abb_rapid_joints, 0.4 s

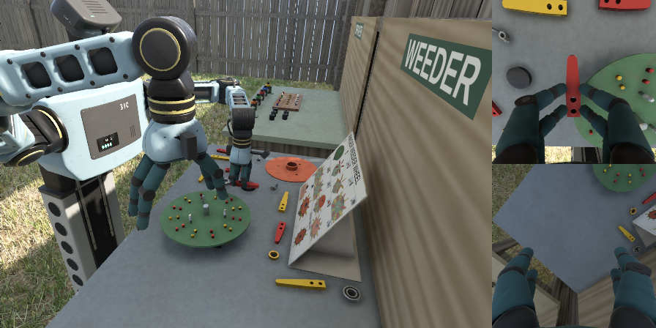R joints 132 35 -119 64 -59 103 144, 539 -277 359, 0 0 -100, 50 87 0, 112, tips 19 -66 131, 19 66 131, -19 66 131, -19 -66 131. L joints 89 54 -91 114 -92 89 -20, 433 192 114, -1 1 -100, 18 -98 -1, 15, tips 19 14 131, 19 -17 131, -19 -17 131, -19 16 131. Torso joints 682. Base. Camera 775 -583 619, -34 82 -46, 92 40 3
T_ROB_R: MoveAbsJ [131.9,34.9,-118.9,63.8,-59.0,102.7,143.7], vmax, fine, tool0;
T_ROB_R: g_MoveTo 111.7;
T_ROB_R: Set_thumb [18.6,-65.9,131.2];
T_ROB_R: Set_index [18.6,65.7,131.2];
T_ROB_R: Set_middle [-18.6,65.7,131.2];
T_ROB_R: Set_ring [-18.6,-65.7,131.2];
T_ROB_L: MoveAbsJ [88.5,53.6,-90.9,113.7,-91.5,89.0,-19.7], vmax, fine, tool0;
T_ROB_L: g_MoveTo 15.2;
T_ROB_L: Set_thumb [18.7,14.1,130.6];
T_ROB_L: Set_index [18.6,-17.3,131.1];
T_ROB_L: Set_middle [-18.6,-17.0,131.0];
T_ROB_L: Set_ring [-18.6,15.9,130.8];
Set_torso [682.2];
Set_base [0.0,0.0,0.0];

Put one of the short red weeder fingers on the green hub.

T_ROB_R: MoveAbsJ [132.1,34.7,-118.8,63.4,-58.9,103.0,143.6], vmax, fine, tool0;
T_ROB_L: MoveAbsJ [88.5,31.1,-92.7,96.1,-91.7,86.7,-14.7], vmax, fine, tool0;
T_ROB_L: g_MoveTo 0.8;
T_ROB_L: Set_thumb [18.6,4.0,126.2];
T_ROB_L: Set_index [18.6,-0.5,124.6];
T_ROB_L: Set_middle [-18.6,-0.4,124.6];
T_ROB_L: Set_ring [-18.6,1.2,124.9];
Set_torso [680.1];
Set_base [0.0,-0.1,0.0];
